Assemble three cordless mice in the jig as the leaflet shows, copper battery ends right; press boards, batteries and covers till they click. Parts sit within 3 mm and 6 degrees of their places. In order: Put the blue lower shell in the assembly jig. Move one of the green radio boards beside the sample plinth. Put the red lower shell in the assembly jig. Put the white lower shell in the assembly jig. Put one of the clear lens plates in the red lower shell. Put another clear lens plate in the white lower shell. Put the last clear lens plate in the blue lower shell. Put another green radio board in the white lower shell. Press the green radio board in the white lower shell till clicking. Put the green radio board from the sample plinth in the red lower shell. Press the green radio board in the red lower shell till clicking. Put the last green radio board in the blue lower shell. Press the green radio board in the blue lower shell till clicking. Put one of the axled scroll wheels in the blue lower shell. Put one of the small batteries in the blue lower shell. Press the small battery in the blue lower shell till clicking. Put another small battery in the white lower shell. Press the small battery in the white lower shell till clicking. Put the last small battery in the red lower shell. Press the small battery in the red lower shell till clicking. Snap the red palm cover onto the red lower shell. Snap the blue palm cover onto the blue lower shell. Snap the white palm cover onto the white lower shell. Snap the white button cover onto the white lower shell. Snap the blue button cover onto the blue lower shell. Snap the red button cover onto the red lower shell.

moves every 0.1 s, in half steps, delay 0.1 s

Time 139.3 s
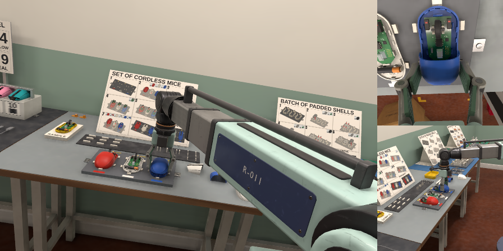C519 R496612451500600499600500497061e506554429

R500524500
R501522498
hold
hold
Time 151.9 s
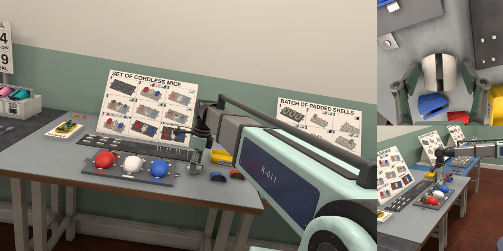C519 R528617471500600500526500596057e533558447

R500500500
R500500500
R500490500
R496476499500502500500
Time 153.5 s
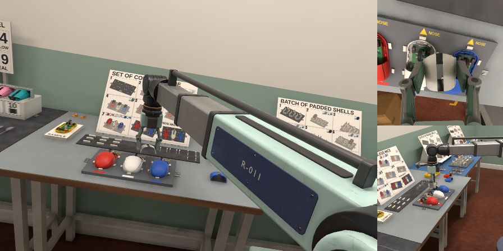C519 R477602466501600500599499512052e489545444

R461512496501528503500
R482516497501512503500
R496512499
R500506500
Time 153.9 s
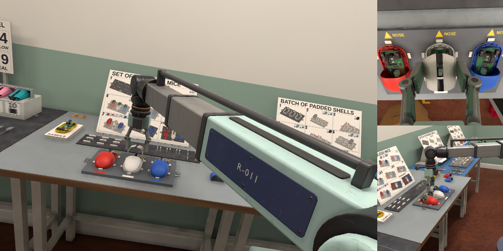C519 R472604465500600500600500499052e485547443

hold
hold
R500512500498502499500
R501524498
R501536498497502501500
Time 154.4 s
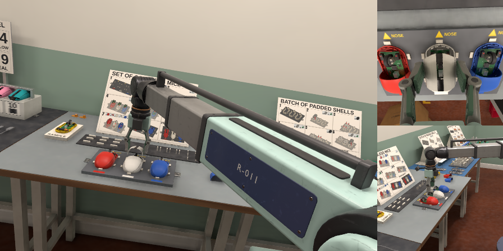C519 R472606465500600500600500498053e485549444

R500538500
R500536500
R500530500
R500524500
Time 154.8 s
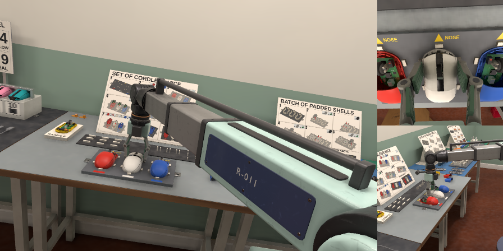C519 R472612465499600499600501498055e485554444

R502520501
R500522500
R500518500
R500510500
R500502500
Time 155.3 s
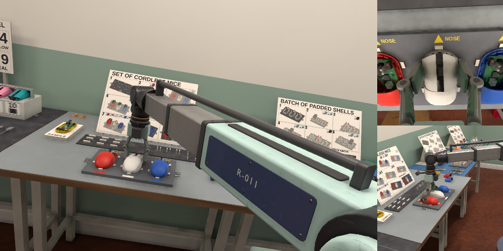C519 R472613465499600499600501498056e485555444

R500500500
hold
hold
R500500500500500500511
hold
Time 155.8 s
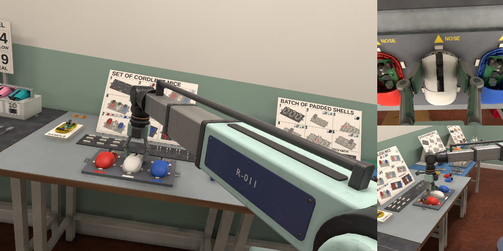C519 R472613465499600499600501498057e485554444

hold
hold
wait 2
R500494500
R500480500
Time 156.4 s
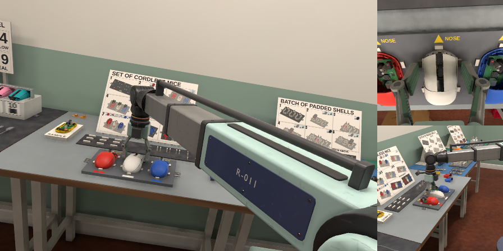C519 R472613465499600499600501498068e485554444

R504462500500500500503
R509448499500500500503
R530452499500500500503
R562472496
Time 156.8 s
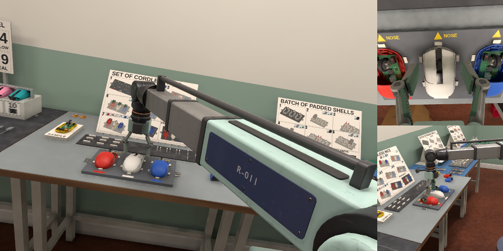C519 R473606465499600499600501498071e487548444

R599488493
R628498491
R645500491
R649500490501500498500
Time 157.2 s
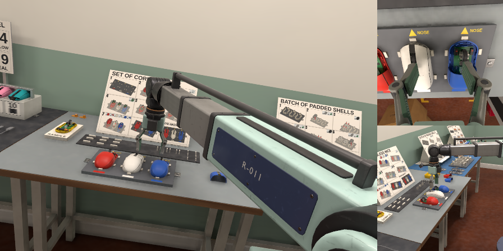C519 R491603464499600499600501498071e505546441

R651500491
R651500491
R651500491
R649500490
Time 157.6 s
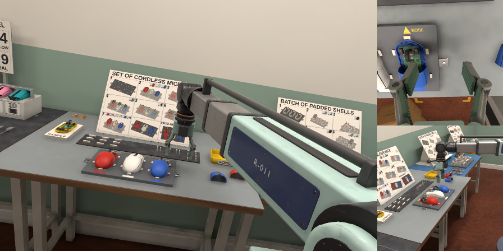C519 R517603462499600499600501498071e528546438

R645502491
R636506492
R610512493501500498500
R574514496
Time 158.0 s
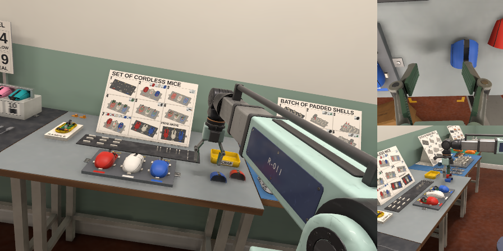C519 R542604461499600499600501498071e548547436

R539512498
hold
hold
hold
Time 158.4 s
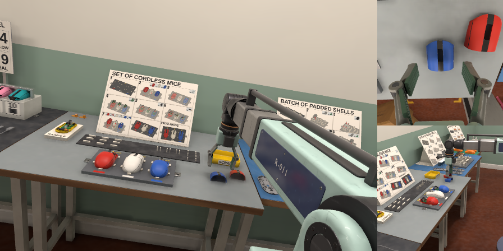C519 R550606460500600500600500498071e552548435

hold
R500512500
R500526500
R501542498
R501552498
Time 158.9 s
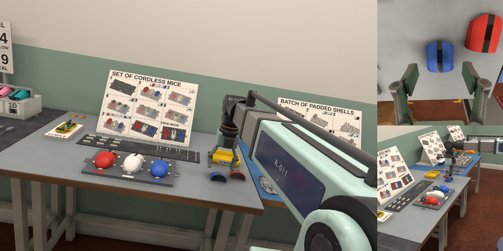C519 R550609460500600500600500498071e552552435

R501548498
R500538500
R500520500
R500510500500500500472
